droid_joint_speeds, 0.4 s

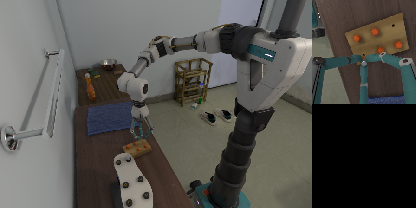R joints 72 53 -91 101 -105 77 -93, 460 -204 57, 0 0 -100, 81 -59 0, 11, tips 0 -12 198, 10 6 198, -10 6 198. Torso joints 434. Base. Camera 585 476 701, -24 -81 -54, -96 29 0

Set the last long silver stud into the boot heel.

[0.26, -0.24, 0.12, -0.08, 0.23, 0.31, -0.45, 1.00, 0.000, 0.000, 0.000, 0.000, 0.000, 0.000, 0.000, 0.000, 0.000, 0.000, 0.000, 0.000, 0.000]
